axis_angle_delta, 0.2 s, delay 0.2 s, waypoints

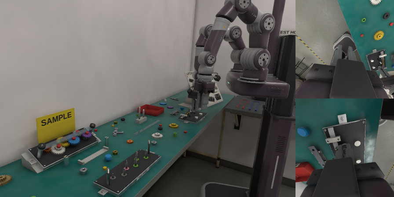R 324 -69 48, 0 0 -100, -95 31 0, 12. L 291 321 176, 0 0 -100, 59 -81 0, 20. Base. Camera 322 1341 450, 22 -94 -24, -97 -24 4

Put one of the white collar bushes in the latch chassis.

right position: 0.0 0.0 -1.0; rotation: -0.39 -0.11 0.91 0.8; gripper: 0.2
left position: 0.0 0.0 0.0; rotation: 0.04 0.66 -0.75 0.2
base: 0.0 0.0 0.0
